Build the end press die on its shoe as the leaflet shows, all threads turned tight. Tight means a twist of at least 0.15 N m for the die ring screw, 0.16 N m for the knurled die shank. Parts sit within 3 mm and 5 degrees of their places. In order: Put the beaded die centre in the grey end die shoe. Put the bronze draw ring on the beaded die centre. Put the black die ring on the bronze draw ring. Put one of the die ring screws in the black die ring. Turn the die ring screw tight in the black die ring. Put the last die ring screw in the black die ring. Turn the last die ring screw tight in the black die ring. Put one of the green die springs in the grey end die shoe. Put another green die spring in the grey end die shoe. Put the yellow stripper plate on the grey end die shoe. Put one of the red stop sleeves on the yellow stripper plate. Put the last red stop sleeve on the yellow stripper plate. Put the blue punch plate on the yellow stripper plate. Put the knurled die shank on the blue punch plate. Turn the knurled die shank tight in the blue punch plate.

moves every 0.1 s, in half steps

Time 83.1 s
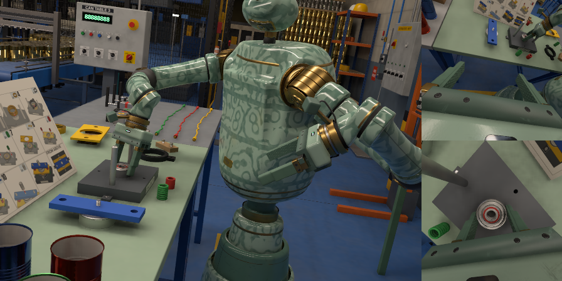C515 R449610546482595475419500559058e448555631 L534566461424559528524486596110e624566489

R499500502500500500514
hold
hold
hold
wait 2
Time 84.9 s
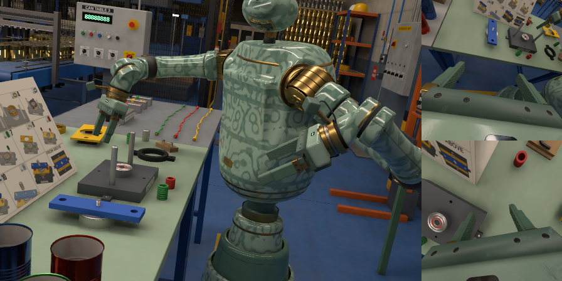C515 R423597581474595482445500583072e446546663 L533566461424559528524486596110e624566489

R434502587500526500500
R434502587500524500500
R436502588502524501500
R436502588502526501500
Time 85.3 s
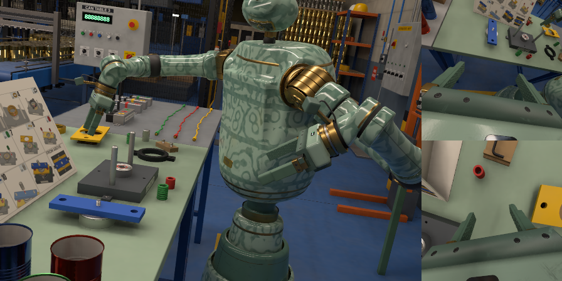C515 R411598597472595487459500591072e450545675 L533566461424559528524486596110e624566489

R436502588500526500500
R435502589500526500500
R437502590500526500500
R438500589499526502500
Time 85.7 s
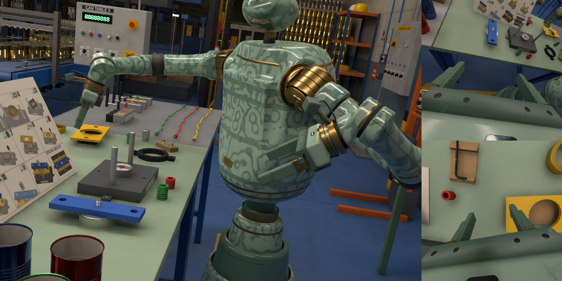C515 R397598617470595493477500597072e453544682 L533566461424559528524486596110e624566489

R438500589501524503500
R438502589502524501500
R438502589502526501500
R439502587502526501500
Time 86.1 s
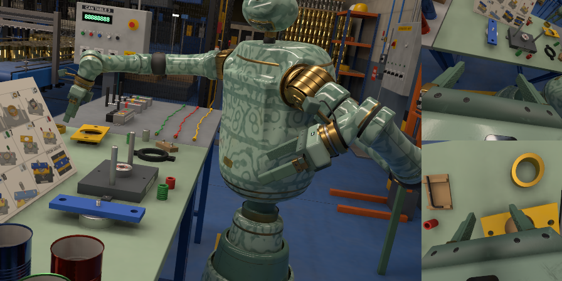C515 R382599638469595499498500600072e455544685 L533566461424559528524486596110e624566489

R438504589499526502500
R442508586499524502500
R447516578502518501500
R453520563502512501500
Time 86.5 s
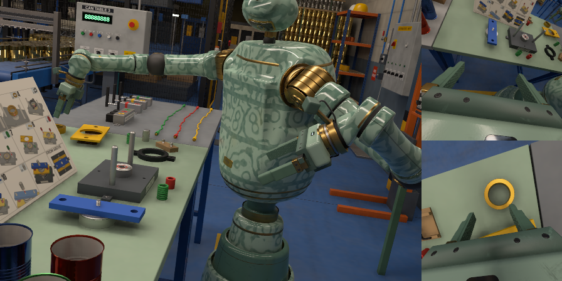C515 R369601657470595504515501599072e453544682 L533566461424559528524486596110e624566489

R468522542
R483522520502502501500
R494514506
hold
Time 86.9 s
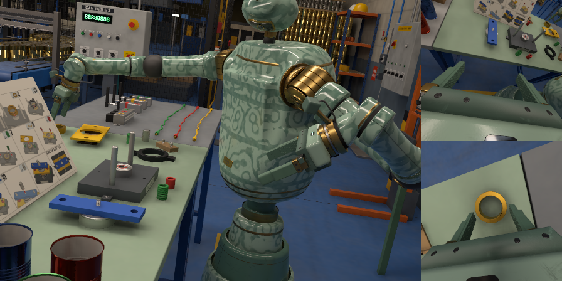C515 R365606663470595505518500598072e451546677 L533566461424559528524486596110e624566489

hold
hold
R500500500500500500530
hold
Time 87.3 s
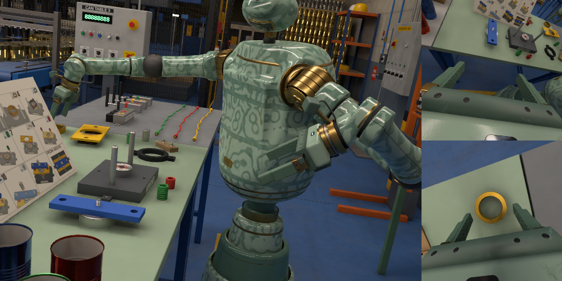C515 R365606663469595506518500598086e451546677 L533566461424559528524486596110e624566489

hold
hold
R501500498
R496516495
R492534493
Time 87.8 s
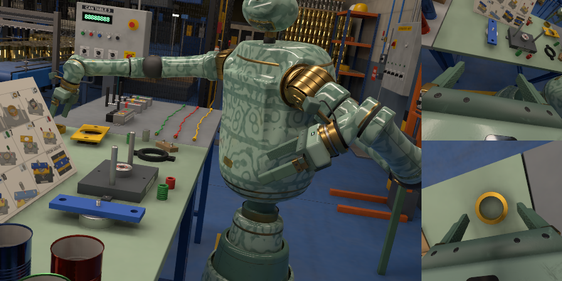C515 R364607662470595506518500598102e451547676 L534566461424559528524486596110e624566489

R491542495
R494538499
R496532502
R496526502
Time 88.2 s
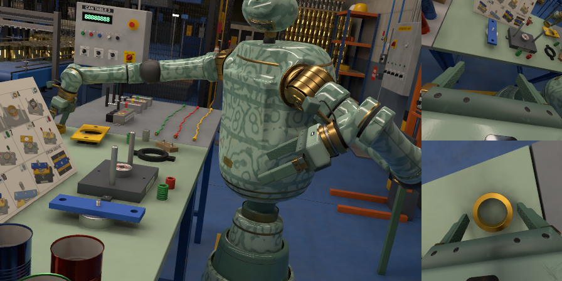C515 R363616662470595506518500598102e450551671 L533566461424559528524486596110e624566489

R497516501
hold
hold
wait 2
R500498500500500500460
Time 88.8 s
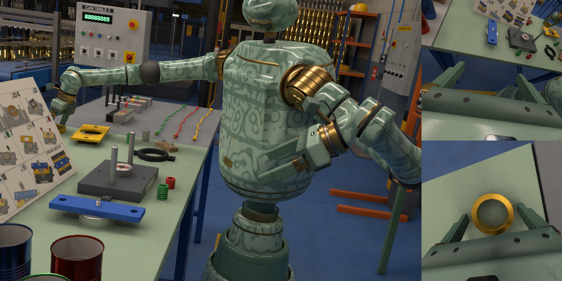C515 R362618661470595506518500598102e450552670 L533566461424559528524486596110e624566489

R502498501500500500460
R502498501500500500460
R500500500500500500490
R500500500500502500490
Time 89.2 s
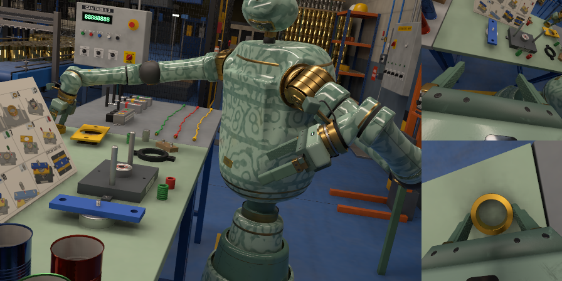C515 R362618661470595506518500598081e450552670 L533566461424559528524486596110e624566489

R500500500500500500490
R500496500
R502482501
R505464496
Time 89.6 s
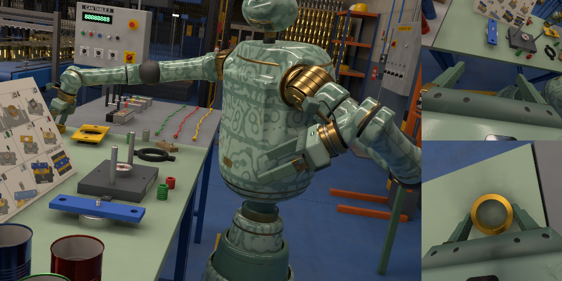C515 R362617662470595506518500598081e450551670 L533566461424559528524486596110e624566489

R519454479499496502500
R536456459499490502500
R553464438500482500500
R564470424500476500500
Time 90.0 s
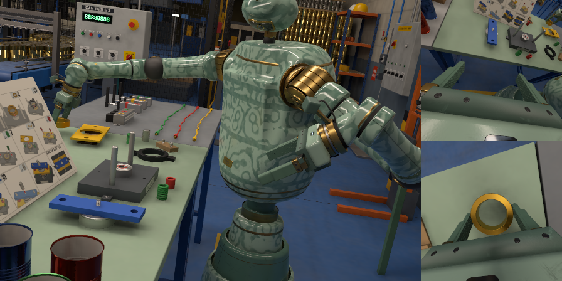C515 R369608654469595504511500599081e453548680 L533566461424559528524486596110e624566489

R566476416500474500500
R566480413498476499500
R563484410498476499500
R561486406498474499500
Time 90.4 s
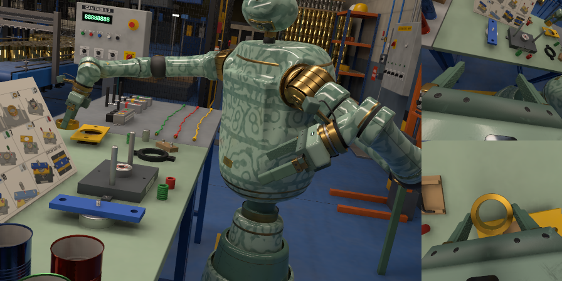C515 R383605635468595498493500600081e455546684 L533566461424559528524486596110e624566489

R559486405500474500500
R557488404500474500500
R556490403500474500500
R554490402498474499500
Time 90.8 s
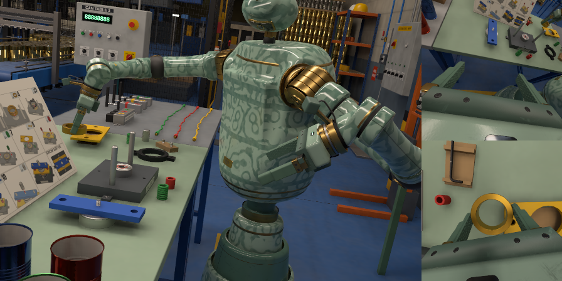C515 R395603615469595492474500597081e453547680 L533566461424559528524486596110e624566489

R551488402500474500500
R553488403500474500500
R554490406500476500500
R555490407500476500500
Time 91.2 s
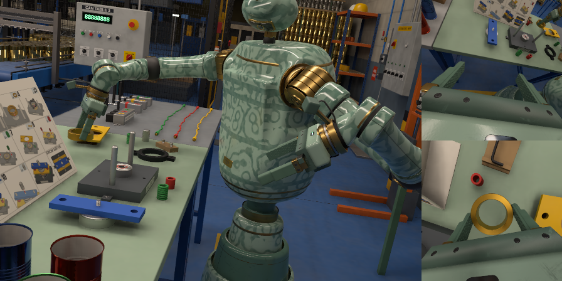C515 R406601594472595487456500590081e448548669 L533566461424559528524486596110e624566489

R557486408500474500500
R561486409498474499500
R566488413498476499500
R567488414500476500500
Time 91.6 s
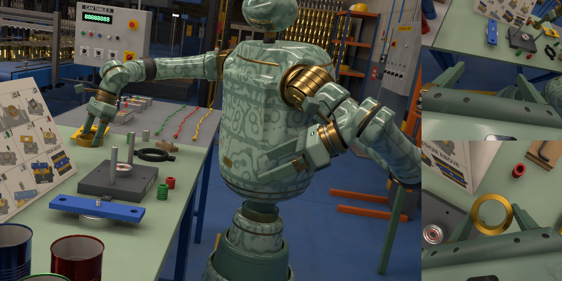C515 R419600575475595482440500580081e445548657 L533566461424559528524486596110e624566489

R571486416500474500500
R573488420500474500500
R577492422500476500500
R576496424497476501500
